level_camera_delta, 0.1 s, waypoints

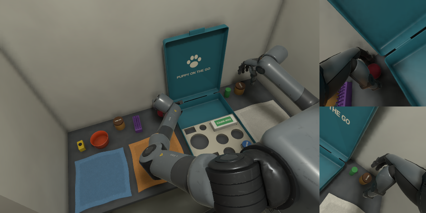R 390 752 806, 0 100 -1, -31 1 95, 80, tips 17 -2 124, 28 94 125, 6 95 125, -17 95 121. L -65 897 720, 0 100 0, 32 0 -95, 68, tips 17 -5 124, 27 -89 125, 6 -89 125, -13 -41 66. Base. Camera 930, -7 76 64, 100 9 0

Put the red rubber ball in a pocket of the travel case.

R500500499500498500501t500500500i500500500m500500500r500500500 L500500500500500500491t500496500i499505500m500505500r500500500
